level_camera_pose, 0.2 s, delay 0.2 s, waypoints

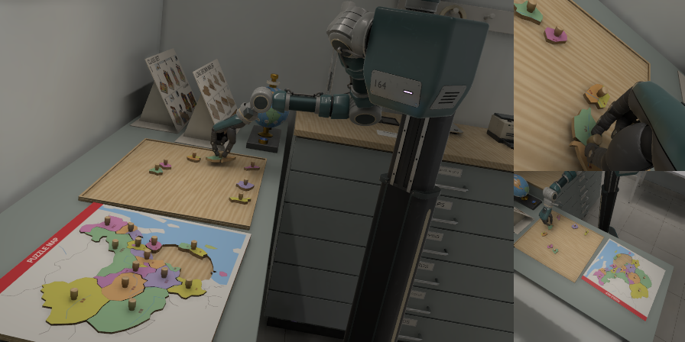R -44 515 1579, 0 100 1, -98 -1 19, 1, tips 15 34 124, 16 58 125, 7 44 71, -10 40 62, -21 39 56. Base. Camera 564, 5 33 94, 99 -14 0
R489629645500600501402499519001t500500500i500500500m500500500r500500500l500500500 B500500500

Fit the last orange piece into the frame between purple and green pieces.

R486621637499600500402499519000t501506498i501494498m500500496r500500496l500501498 B501501500
